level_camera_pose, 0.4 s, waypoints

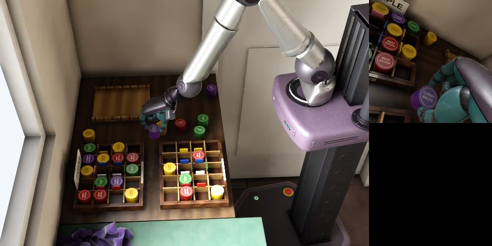R -98 1180 1116, 0 100 1, -96 0 27, 21, tips 15 22 125, 15 72 125, 7 44 66, -10 41 59, -22 40 54. Base. Camera 1287, 0 72 69, 100 0 0
R475795529500600501404500527021t500500500i500500500m500500500r500500500l500500500 B500500500

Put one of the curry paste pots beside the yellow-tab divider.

R488796511500600500400500505007t501506499i501494499m500500501r500500501l501500501
